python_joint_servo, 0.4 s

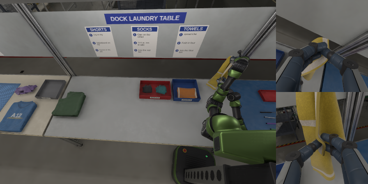R joints -24 19 107 18 -45 82, 723 23 273, 98 -6 -17, -6 -100 0, 0, tips 0 -7 147, 12 6 148, -12 6 147. L joints -18 53 100 12 -75 123, 779 22 482, 84 10 -54, 32 -88 34, 0, tips 0 5 145, 12 1 144, -12 -8 146. Torso joints 546. Base. Camera -227 573 1248, 53 18 -83, 25 -97 -5
right.servo_j([-0.424, 0.326, 1.866, 0.309, -0.779, 1.431])
right.gripper.move(0.000)
right.move_thumb(0.000, -0.007, 0.147)
right.move_index(0.012, 0.006, 0.148)
right.move_middle(-0.012, 0.006, 0.147)
left.servo_j([-0.314, 0.923, 1.750, 0.218, -1.305, 2.140])
left.gripper.move(0.000)
left.move_thumb(0.000, 0.005, 0.145)
left.move_index(0.012, 0.001, 0.144)
left.move_middle(-0.012, -0.008, 0.146)
torso.move(0.546)
base.move(0.000, 0.000, 0.000)

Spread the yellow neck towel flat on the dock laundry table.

right.servo_j([-0.340, 0.345, 1.908, 0.343, -1.000, 1.208])
right.move_thumb(0.000, 0.022, 0.129)
right.move_index(0.012, -0.016, 0.136)
right.move_middle(-0.012, -0.016, 0.136)
left.servo_j([-0.299, 0.913, 1.769, 0.239, -1.315, 2.117])
left.move_thumb(0.000, -0.020, 0.130)
left.move_index(0.012, 0.014, 0.137)
left.move_middle(-0.012, 0.013, 0.137)
